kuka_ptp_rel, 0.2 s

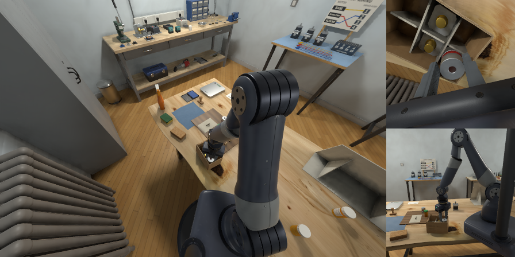R joints -29 40 113 0 27 27, 357 164 107, 0 0 -100, 2 -100 0, 39. Torso joints 572. Base. Camera 13 175 810, 58 17 -79, 28 -96 0

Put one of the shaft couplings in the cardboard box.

PTP_REL {A1 0.11, A2 1.71, A3 -0.11, A4 0.03, A5 -1.60, A6 -0.14}
GRIP(29.6)
